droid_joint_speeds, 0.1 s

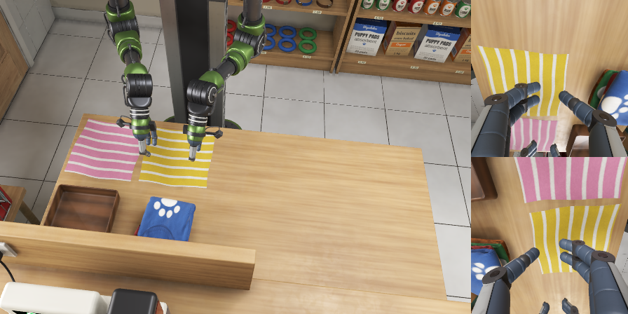R joints -23 -9 113 -13 -64 -152, 455 -75 140, 4 10 -99, -100 2 -4, 31, tips 0 -24 146, 12 23 147, -12 23 147. L joints -22 -9 113 -11 -63 -156, 457 80 141, 3 -10 -99, 100 -1 4, 28, tips 0 23 145, 12 -22 146, -12 -22 146. Torso joints 727. Base. Camera 1273 261 1356, -56 -3 -83, -10 99 4

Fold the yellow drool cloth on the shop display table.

[-0.04, -0.10, -0.12, -0.08, 0.06, 0.05, 0.77, 0.000, 0.000, 0.000, 0.000, 0.000, 0.000, 0.000, -0.010, -0.006, -0.02, -0.14, -0.10, -0.07, 0.16, 0.06, 0.76, 0.000, 0.000, 0.000, 0.000, -0.004, -0.010, 0.000, 0.000, 0.000, 0.000, 0.000, 0.000, 0.00]
